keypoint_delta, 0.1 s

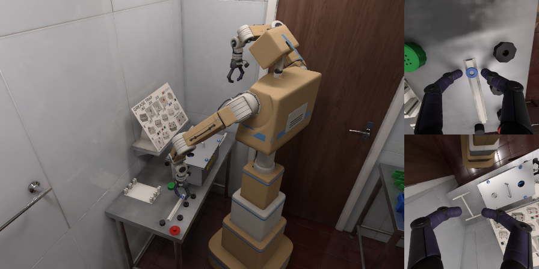R 204 595 1487, 0 100 0, -76 0 -65, 33, tips 0 -25 130, 0 24 130. L -117 1154 1081, 0 100 0, 85 0 -53, 34, tips 0 26 146, 0 -25 147. Base. Camera 1173, 0 55 84, 100 0 0

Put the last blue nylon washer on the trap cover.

R500500500496500497503500503i500500500 L500500500496500503505500497t500495500i500505500 B500500500
